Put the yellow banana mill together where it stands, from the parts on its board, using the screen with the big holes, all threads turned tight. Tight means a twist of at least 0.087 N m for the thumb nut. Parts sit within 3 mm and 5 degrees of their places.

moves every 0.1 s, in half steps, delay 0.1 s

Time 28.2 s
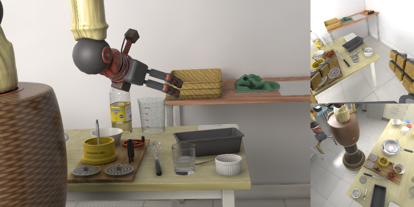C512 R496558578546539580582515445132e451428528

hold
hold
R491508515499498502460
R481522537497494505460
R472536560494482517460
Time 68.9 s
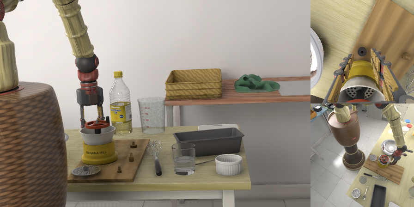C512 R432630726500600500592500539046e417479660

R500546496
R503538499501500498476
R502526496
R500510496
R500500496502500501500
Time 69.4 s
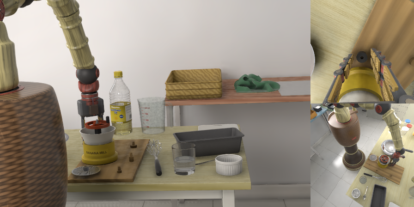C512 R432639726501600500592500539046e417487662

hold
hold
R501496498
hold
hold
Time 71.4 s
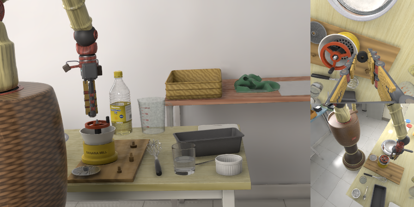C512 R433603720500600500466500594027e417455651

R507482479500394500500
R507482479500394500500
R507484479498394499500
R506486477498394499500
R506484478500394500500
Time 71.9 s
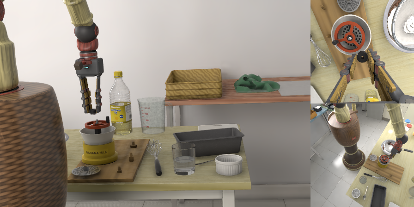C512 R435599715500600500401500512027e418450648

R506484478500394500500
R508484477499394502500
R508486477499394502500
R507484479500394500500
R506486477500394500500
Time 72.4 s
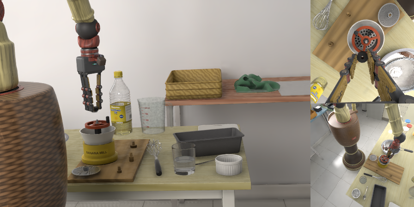C512 R437596710500600500428500430027e419446645

R506486477500394500500
R508486477500392500500
R506490477500394500500
R506500477500400500500
R507510479500412500500
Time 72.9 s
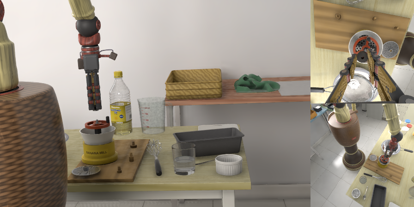C512 R439594704500600500519500402027e419442641

R505520485500444500500
R502524490500476500500
R501518494500492500500
R502508496
R501500498
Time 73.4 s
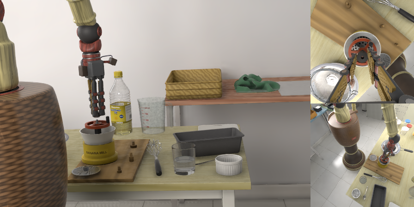C512 R439600702500600500553500415027e421445643

hold
hold
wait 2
R500498496
R498500495499500502500
R498504495
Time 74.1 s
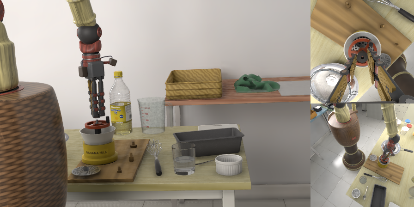C512 R439600702500600500552500415027e421445643

R501506498
R501506498
R501506498
R500506496
R500506496
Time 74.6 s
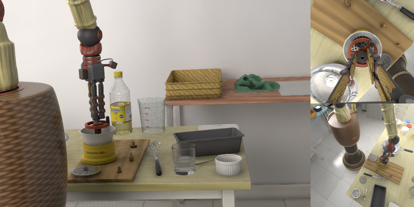C512 R439603702500600499552500415027e421447644

R500506496
R502504496
R500496496
hold
hold
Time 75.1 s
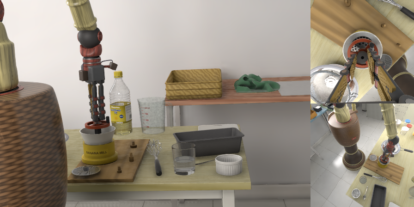C512 R439604702500600500552500415027e421448644

hold
hold
hold
R500496496500542500500
R502496496500586500500
R502496496500604500500
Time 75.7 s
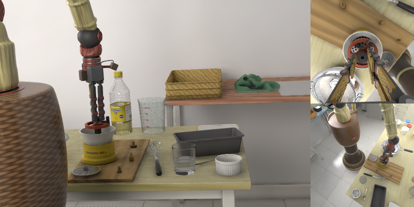C512 R439604702500600500524500403027e421448644

R502496496500606500500
R502496496500606500500
R502496496498604499500
R502496496498604499500
R502496496500604500500
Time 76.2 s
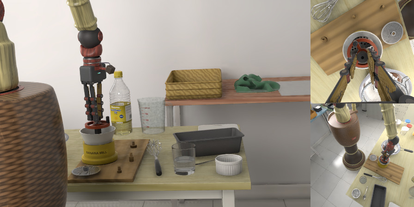C512 R439604702500600500432500427027e421448644

R502496496500604500500
R502496496498606499500
R502496496498606499500
R503496495500604500500
R503496495500604500500
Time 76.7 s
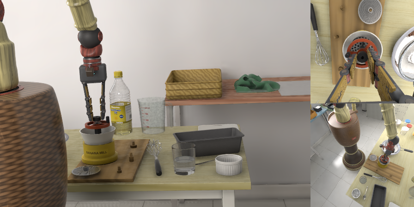C512 R440604702500600500400500506027e422448644

R503496495500604500500
R503496495500604500500
R503496495498606499500
R501496494498606499500
R501496494500604500500
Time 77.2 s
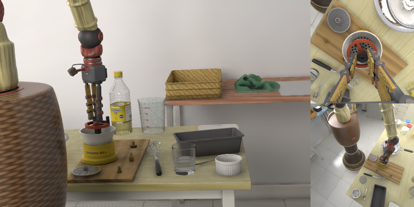C512 R440604702499600500450500587027e422448643

R501496494498604499500
R501496494498604499500
R501496494498604499500
R501496494498600499510
R501496494498576499508
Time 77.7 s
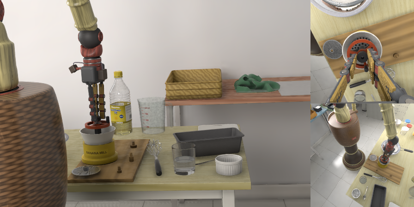C512 R439604702499600500552500586027e422448643

R501496494498548499500
R501496494498524499500
hold
hold
R500498500
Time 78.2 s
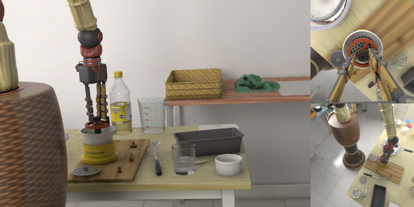C512 R440604701500600500570500572035e421448643

hold
hold
hold
R501496498500454500500
R501496498500408500500
R501496498502390501500
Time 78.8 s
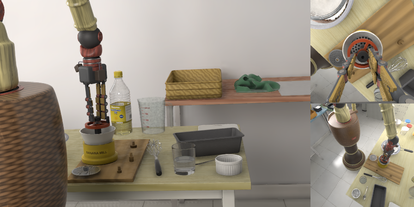C512 R439604701500600499551500586035e421448643

R501496498502388501500
R501496498500388500500
R501496498500388500500
R501496498500388500500
R501496498500390500500
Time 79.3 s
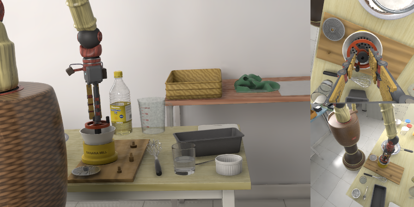C512 R439604702500600500461500592035e421448643

R501496498500390500500
R502496496500388500500
R500496496500388500500
R499496497500388500500
R501496498499388502500
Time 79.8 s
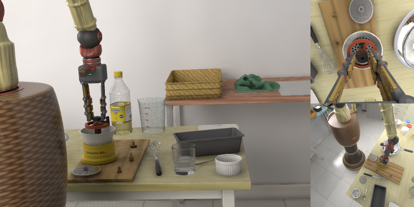C512 R439604701500600500400500502035e421448643

R501496498499388502500
R502498496500390500500
R502498496500390500500
R499496497500388500500
R499496497502388501500
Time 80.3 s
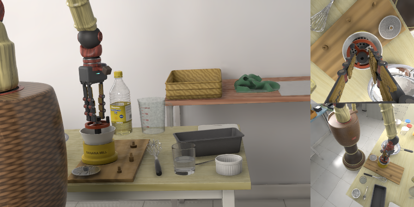C512 R440604702500600500440500420035e421449643

R501496498502388501500
R502498496500394500489
R502496496500420500500
R499496497500450500500
R501496498500476500500
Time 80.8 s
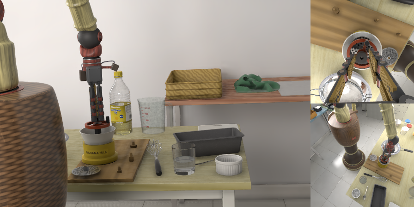C512 R439604702500600500530500405035e421449643

R502498496500500500500
R502496496500546500500
R502496496500588500500
R502496496500608500500
R502496496500612500496
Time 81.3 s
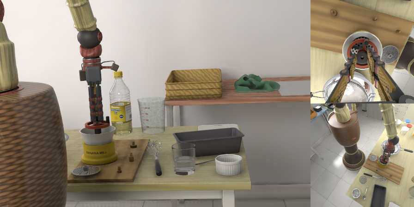C512 R439604702500600500508500400027e421449643

R502496496501612498500
R500496496501612498500
R502496496500612500500
R502496496500612500500
R502496496501612498500
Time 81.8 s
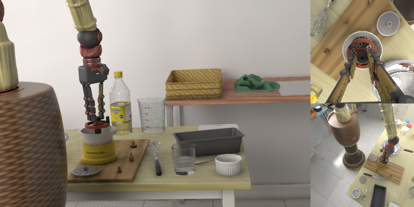C512 R439604702500600500417500444027e421449643

R500496496501610498500
R502496496500610500500
R500496496500612500500
R500496496501612498500
R500496496501612498500
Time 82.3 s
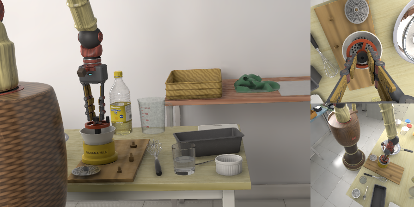C512 R439604702500600500415500553027e421449642

R500496496500612500500
R500496496500610500500
R500496496500610500500
R500496496498612499500
R500496496498612499500
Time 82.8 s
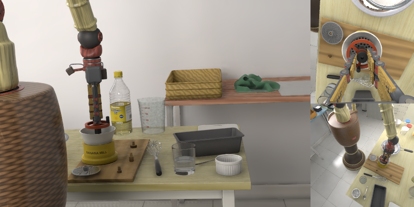C512 R439604702500600500503500600027e421449642

R500496496500606500510
R500496496500580500508
R500496496498550499500
R500496496498524499500
hold
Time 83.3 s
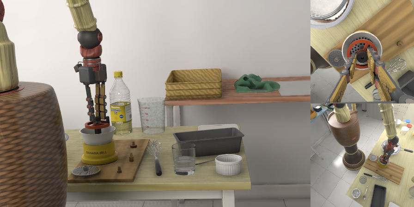C512 R439604701500600500569500572033e421449642

hold
hold
hold
R501496498500454500500
R502496496500406500500
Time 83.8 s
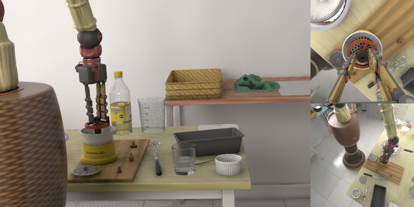C512 R439604702500600500560500580035e421449642

R502496496502390501500
R502498496502390501500
R501496498500388500500
R501496498500388500500
R501496498500388500500
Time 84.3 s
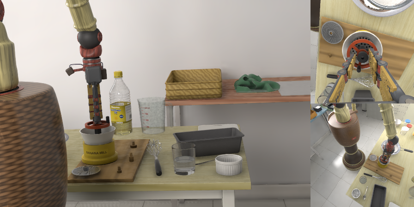C512 R439604702500600500471500596035e421449642

R500498496500388500500
R499496497500388500500
R501496498500388500500
R501496498500390500500
R502496496500390500500
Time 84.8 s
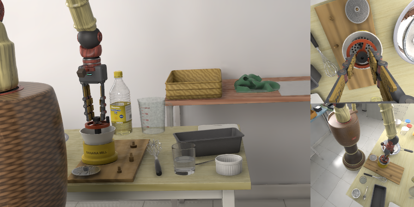C512 R439604702500600500401500512035e421450642

R502496496500388500500
R502496496500388500500
R499498497500388500500
R499496497500388500500
R501496498500388500500
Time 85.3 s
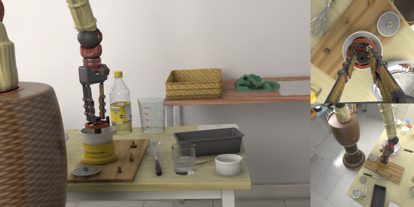C512 R439604702500600500440500420035e421450642

R501496498500390500500
R502496496500390500500
R502496496500394500489
R501496498500418500500
R499496497500450500500
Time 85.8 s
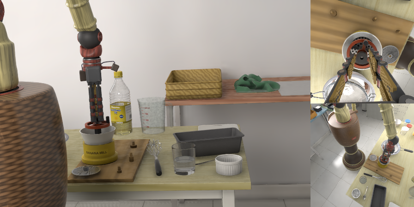C512 R440604702500600500525500403035e421450642

R499496497500476500500
R502496496500500500500
R503496495500546500500
R503496495502590501500
R503496495500610500496
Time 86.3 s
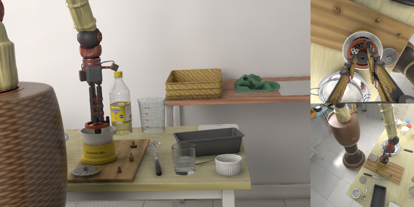C512 R439604702500600500508500400027e421450642

R501496494500614500500
R501496494500614500500
R501496494500614500500
R501496494500614500500
R501496494500614500500
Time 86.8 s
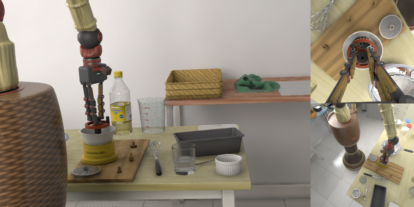C512 R440604702500600500424500435027e421450641

R500496496500614500500
R500496496500614500500
R500496496500612500500
R500496496500612500500
R500496496500612500500
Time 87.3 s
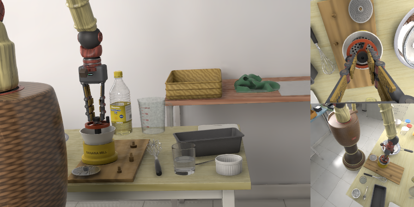C512 R440604702500600500406500533027e421450641

R500496496500612500500
R500496496500612500500
R500496496500612500500
R499496497500610500500
R501496498500610500500
